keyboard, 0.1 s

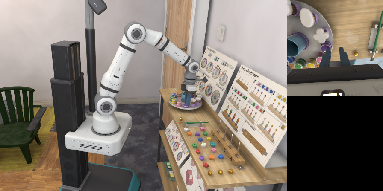R 273 579 1217, -2 100 0, 12 0 -99, 23. Base. Camera 655, 1 41 91, 100 -2 0

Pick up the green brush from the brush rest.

> d1 s16 k1 j4 x3
